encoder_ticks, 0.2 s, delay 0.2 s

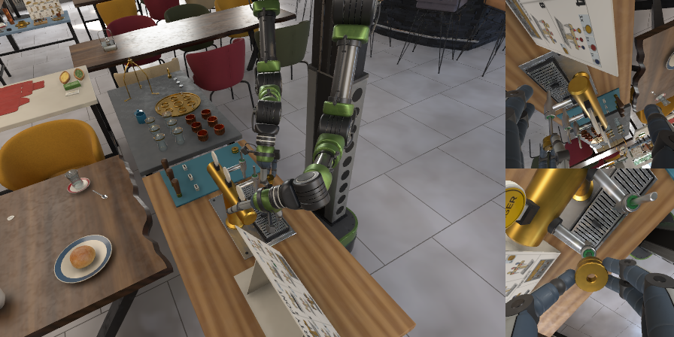R joints -53 26 84 -9 -74 -165, 446 242 265, -6 -3 -100, -79 -61 7, 29, tips 0 -23 145, 12 23 146, -12 23 146. L joints 34 22 84 65 -91 133, 584 360 293, 7 -54 -84, 83 -44 35, 126, tips 0 75 146, 12 -74 147, -12 -74 147. Torso joints 755. Base. Camera 893 893 1003, -39 -65 -66, -82 57 -8
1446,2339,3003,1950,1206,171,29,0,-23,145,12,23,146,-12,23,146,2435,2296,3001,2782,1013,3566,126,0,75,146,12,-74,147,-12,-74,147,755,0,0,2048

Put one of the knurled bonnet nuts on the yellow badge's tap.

1447,2332,3001,1947,1221,173,14,0,-8,140,12,11,143,-12,11,143,2435,2296,3001,2782,1013,3565,126,0,75,145,12,-74,147,-12,-74,147,755,0,0,2048
